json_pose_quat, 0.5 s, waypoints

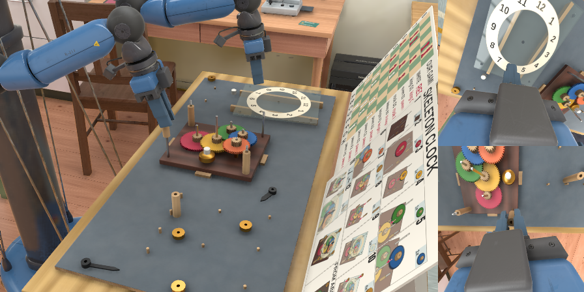R 418 -120 131, 30 6 -95, 17 -99 -1, 16. L 546 216 90, 18 0 -98, 33 -94 6, 0. Base. Camera 822 -965 685, -26 79 -56, 95 31 0
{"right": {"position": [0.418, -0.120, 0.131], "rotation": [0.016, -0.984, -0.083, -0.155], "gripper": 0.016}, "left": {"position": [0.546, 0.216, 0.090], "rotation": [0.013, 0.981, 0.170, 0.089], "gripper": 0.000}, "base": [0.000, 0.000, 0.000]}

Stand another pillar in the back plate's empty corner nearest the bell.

{"right": {"position": [0.421, -0.120, 0.128], "rotation": [0.010, -0.988, -0.084, -0.129], "gripper": 0.000}, "base": [0.000, 0.001, 0.000]}
